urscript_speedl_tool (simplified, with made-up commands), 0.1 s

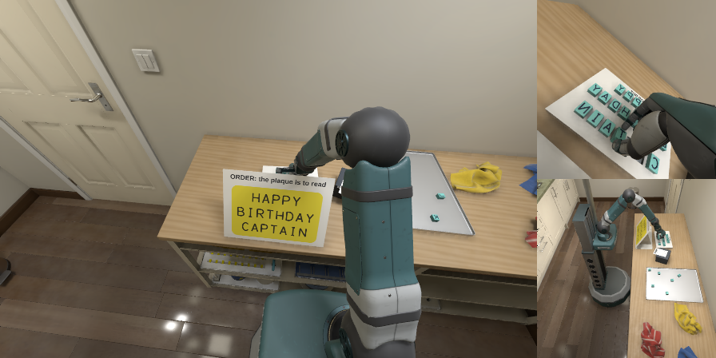R 93 709 552, -11 97 -20, 5 21 98, 11, tips 15 28 125, 15 65 126, 6 44 75. Base. Camera 747, 0 77 64, 100 0 0

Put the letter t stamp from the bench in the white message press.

speedl(in_tool([0.000, 0.000, 0.000, 0.00, 0.00, 0.00]), a=5)
rq_move(255)
set_thumb([0.005, 0.048, -0.012])
set_index([0.011, -0.042, -0.013])
set_middle([0.001, -0.002, -0.022])
set_base([0.000, 0.000, 0.00])
